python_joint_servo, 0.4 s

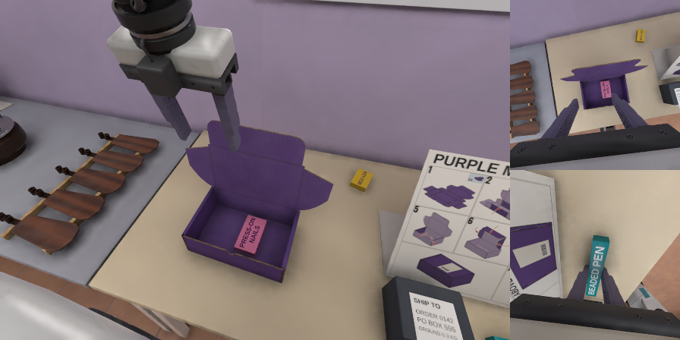R joints 89 74 -122 76 -55 64 -111, 394 -451 18, -5 40 -91, -99 -13 0, 29. L joints 118 54 -89 122 -77 96 -110, 405 212 334, 26 0 -97, 3 -100 1, 80. Torso joints 379. Base. Camera 145 29 570, 65 25 -71, 36 -93 0
right.servo_j([1.556, 1.291, -2.133, 1.329, -0.957, 1.118, -1.935])
right.gripper.move(0.029)
left.servo_j([2.061, 0.948, -1.553, 2.126, -1.348, 1.674, -1.918])
left.gripper.move(0.080)
torso.move(0.379)
base.move(0.000, 0.000, 0.000)

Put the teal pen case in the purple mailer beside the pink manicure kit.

right.servo_j([1.660, 1.356, -2.092, 1.425, -1.028, 1.226, -1.826])
right.gripper.move(0.000)
